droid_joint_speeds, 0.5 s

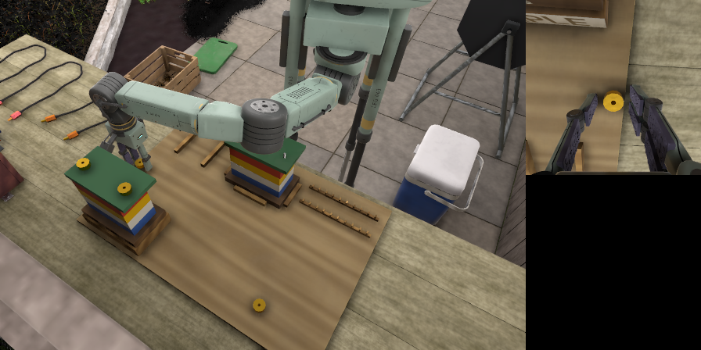R joints 17 107 94 84 72 88 -84, 512 -498 33, 0 0 -100, -29 -96 0, 46. Torso joints 617. Base. Camera 1076 -22 824, -59 -13 -80, -21 98 0

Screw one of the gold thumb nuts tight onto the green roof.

[0.00, 0.00, 0.00, 0.00, 0.00, 0.00, 0.00, 1.00, 0.000, 0.000, 0.000, 0.000]
